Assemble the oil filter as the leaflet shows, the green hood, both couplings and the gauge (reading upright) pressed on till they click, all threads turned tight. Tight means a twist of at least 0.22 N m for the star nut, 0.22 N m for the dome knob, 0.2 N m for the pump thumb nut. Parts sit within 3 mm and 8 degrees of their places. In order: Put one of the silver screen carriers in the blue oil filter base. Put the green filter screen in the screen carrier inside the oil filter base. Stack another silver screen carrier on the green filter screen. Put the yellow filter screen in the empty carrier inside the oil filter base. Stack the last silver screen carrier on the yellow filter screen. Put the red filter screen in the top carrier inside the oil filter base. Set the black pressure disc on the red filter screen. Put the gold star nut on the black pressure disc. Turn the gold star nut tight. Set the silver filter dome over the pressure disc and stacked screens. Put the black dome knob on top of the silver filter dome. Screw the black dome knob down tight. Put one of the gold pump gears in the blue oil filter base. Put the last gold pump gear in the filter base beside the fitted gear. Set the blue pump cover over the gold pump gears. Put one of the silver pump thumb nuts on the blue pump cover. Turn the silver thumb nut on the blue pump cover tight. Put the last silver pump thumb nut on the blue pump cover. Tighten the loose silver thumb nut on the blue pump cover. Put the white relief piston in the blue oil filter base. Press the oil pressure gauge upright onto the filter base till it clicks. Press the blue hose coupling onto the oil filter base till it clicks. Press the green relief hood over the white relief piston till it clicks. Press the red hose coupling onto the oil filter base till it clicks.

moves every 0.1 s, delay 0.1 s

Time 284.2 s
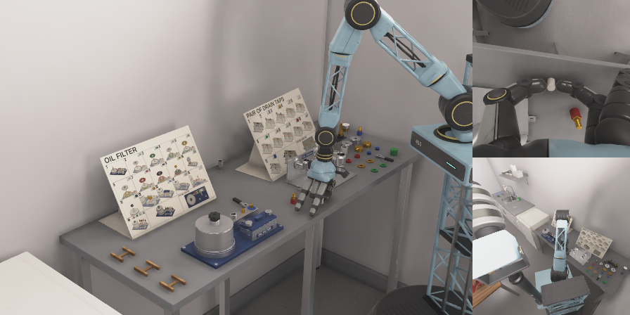C524 R585801815500600500440500420015t500480658i530622659m500518660r470624657e608618811

Rt500499499m500499499
Rt500500498i500501499m500497498r500499501
Rt500502497i500497503m500494496r500495505
Rt500504498i500492506r500491508
Rt500505498i500491507m500493497r500491507
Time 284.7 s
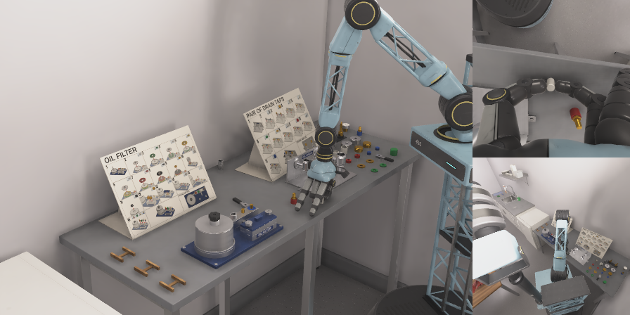C524 R585801815500600500440500420012t500480657i530621660m500515659r470623658e608618811

R500499500i500492506r500492506
R500493500t500504499i500492505r500492506
R499486499i500492505r500492505
R493482496499501500500i500492505m500493497r500492505
R485480491499502500500i500492505r500494504
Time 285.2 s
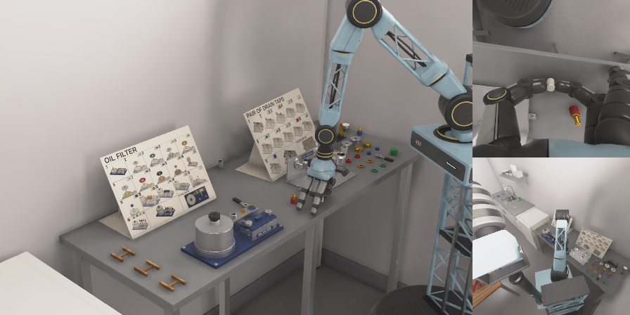C524 R585798815500600500440500420010t500481657i530608669m500515659r470611668e610616811

R471476484500505500500i500492504r500493504
R460472476500508500500
R451470470500511500500r500497501
R447471469500512499500i500496502r500498501e505497463
R445473468500513500500i500496502r500497501e500503463
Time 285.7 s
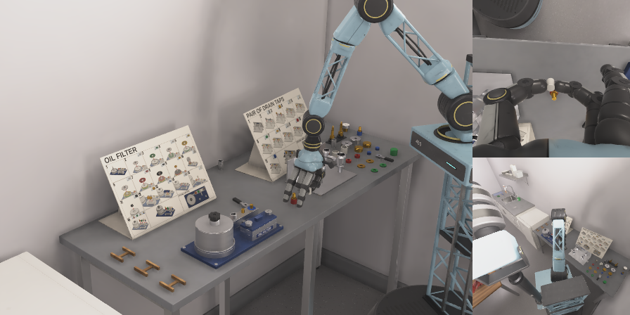C524 R569785805500600500431499427010t500481657i530598675m500515659r470601674e615610802

R443477467500514500500e496507467
R443482467500515500500e491513470
R442487467500515500500r500496501e486519471
R441492465500515501500e482525473
R440498465500514501500
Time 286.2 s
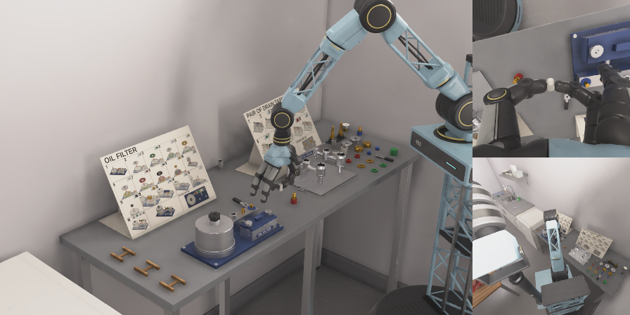C524 R540774788501600500415500447010t500481657i530595676m500515659r470597675e612615784

R441503466500513501500
R442506466500511501500
R448508470500509501500
R455510475500506501500
R468511482
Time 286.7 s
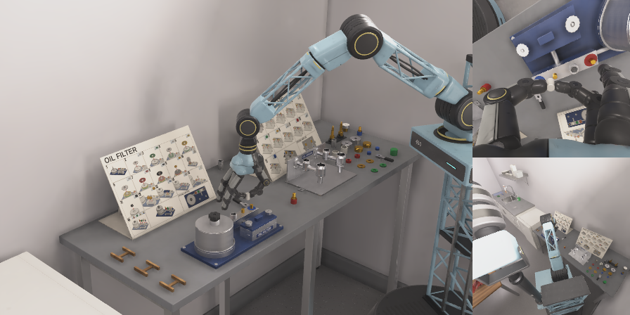C524 R511775771501600500406501467010t500481657i530595676m500515659r470594676e600634772

R479511488
R490513494
R497515499
R500510501
hold
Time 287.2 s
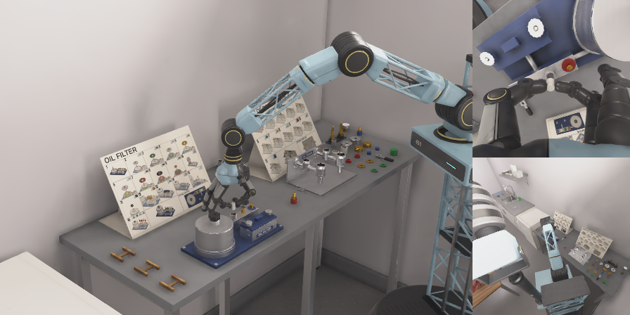C524 R500782765500600500405501469010t500481657i530595676m500515659r470594676e594645770

hold
hold
R500501500
hold
R500500500
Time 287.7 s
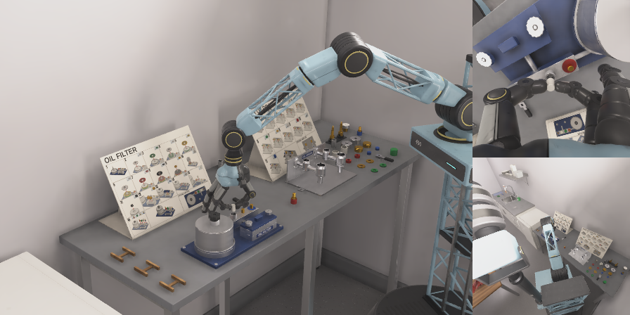C524 R500783765500600500405500469010t500481657i530595676m500515659r470594676e594645770

hold
R500500500
R501505501499500501500
R501510501499500502500
R501511501499501502500
R500509500
R500506500
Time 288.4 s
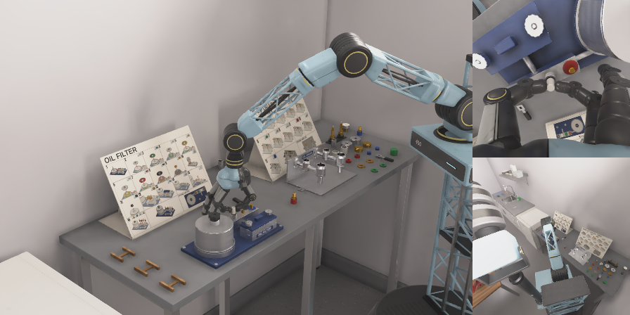C524 R501786765498600499405498469010t500481657i530595676m500515659r470594676e594646770

hold
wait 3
Rt500503499m500495497
R500500500t500501500m500498499
Rt500499500m500501500
R500501500
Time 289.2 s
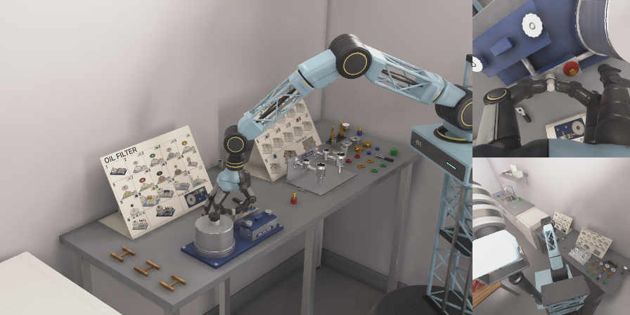C524 R501787765498600499405497470011t500481658i530595676m500515660r470594676e593647770

Rt500499500m500501500
Rt500499500
Rt500496500i500502499m500503500r500502499
R500498500t500492501i500511494m500508500r500511495
R500492500t500488501i500517491m500511500r500520489
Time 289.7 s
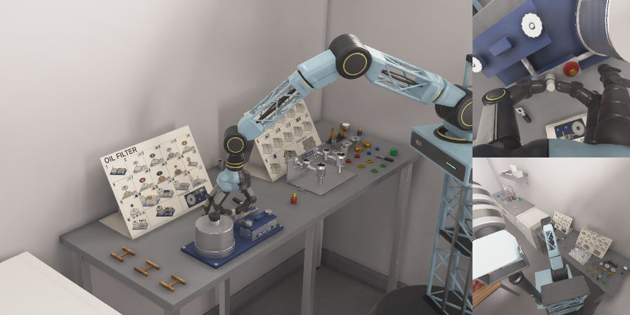C524 R501788765498600499405497470016t500479657i530595676m500518660r470595676e593647770

R501486502t500488502i500523486m500512500
R505485507t500488501i500517488m500512500r500516489
R511487515t500492501i500511491m500509501r500512491
R519487528i500505495r500510493
R528485540i500503497m500503501r500507495
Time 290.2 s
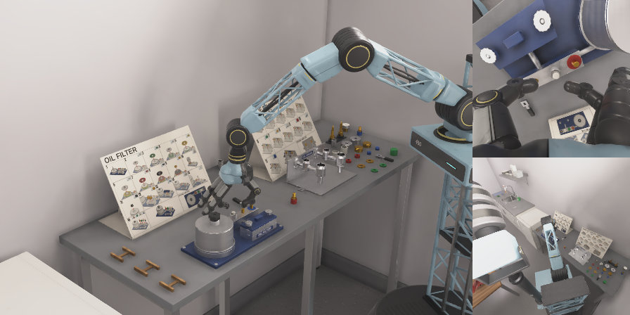C524 R503781769497600499405497470046t500464659i530617664m500534660r470619661e596642772

R535483549501502499500e517466520
R538483552501503499500r500501499e519466520
R539485552501503499500i500505496
R539485554501503499500i500506495
R540486554501503498500r500503498
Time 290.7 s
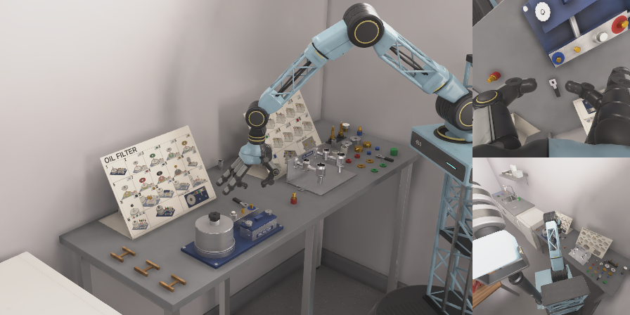C524 R522774795497600500404497473050t500462659i530616664m500535661r470623659e604625783

R540486553501504498500i500505496
R541487552501504498500i500505496r500502498
R541486552501504499500i500505496
R541487552501504499500i500505495
R542488552501504499500
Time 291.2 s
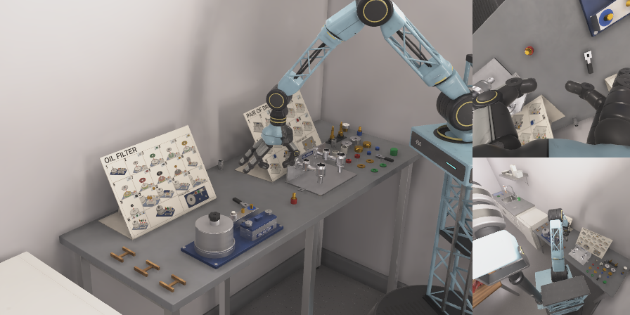C524 R543767822498600501402498480050t500463659i530622660m500535661r470625657e615611797

R542489551501504498500
R543489551501504498500e519485518
R543489551501504498500e519486518
R543489551502504499500
R543490551502505499500
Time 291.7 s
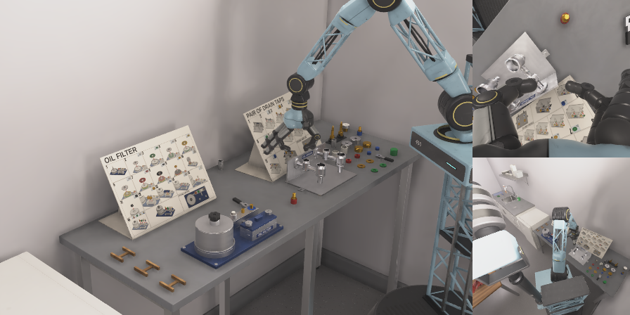C524 R565761848500600502401500487050t500463659i530625657m500535661r470625657e626602809

R543491551501505498500
R542492551501505498500
R542494552501504498500
R542495553501504499500
R542495553501505499500
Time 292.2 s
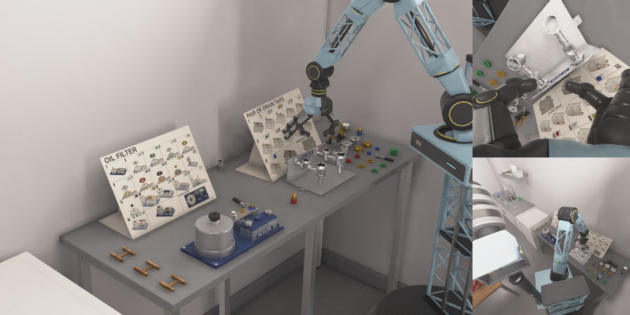C524 R587757875502600504400502494050t500463659i530625656m500535661r470625657e635596821

R541497554501505499500
R539498554501505498500
R538500556501505498500
R537501557502504499500
R535503558502504499500
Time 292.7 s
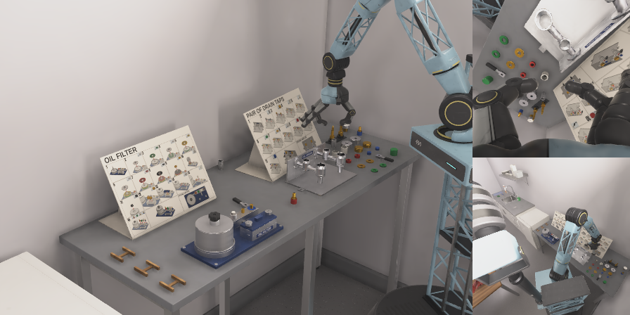C524 R607756903504600504400504503050t500463659i530625656m500535661r470625657e641596835

R532505559501504499500
R529508560501505499500e496517535
R526511561501505499500
R523513561502504499500
R521514563502504499500
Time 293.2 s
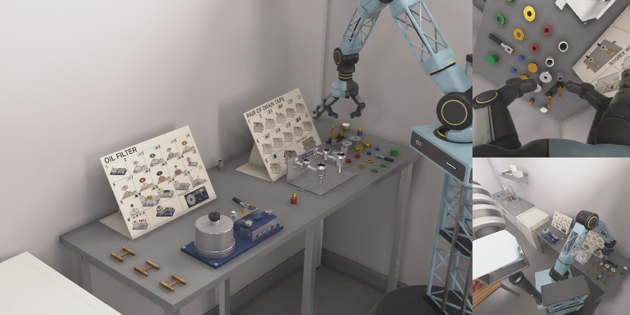C524 R623760934506600505401505511050t500463659i530625656m500535661r470625657e641603853

R518516563501504499500
R515518563501503500500
R512521563502503500500
R511522563502503500500
R508524562502503500500
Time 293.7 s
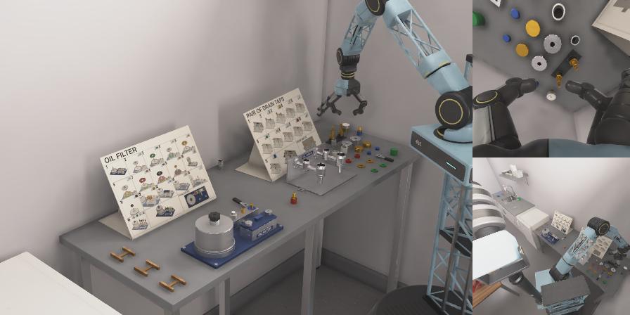C524 R631769966508600506402507517050t500463659i530625656m500535661r470625657e640619876

R506525561502503500500
R503524556501503500500
R501522548501502500500e499543530
R500518535
R499515523
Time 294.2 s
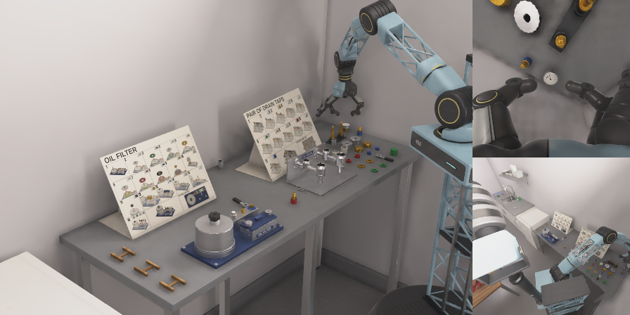C524 R634781995509599505403508522050t500463659i530625656m500535661r470625657e640642896

R499514512
R499514504
R499509500
hold
hold
